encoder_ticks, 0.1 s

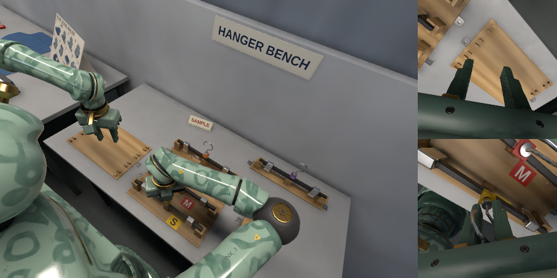R joints 106 27 -97 128 -121 101 22, 355 -71 120, 0 0 -100, 73 -68 0, 16. L joints 133 52 -108 131 140 -100 136, 374 201 210, 0 0 -100, -50 87 0, 40. Torso joints 265. Base. Camera 168 -259 751, 60 26 -76, 53 -83 14
3249,2355,945,3500,674,3194,2299,16,3556,2642,814,3543,3643,910,3592,40,265,0,0,2048

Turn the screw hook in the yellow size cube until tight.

3207,2358,984,3500,633,3248,2615,1,3556,2642,814,3543,3643,910,3592,40,265,0,0,2048
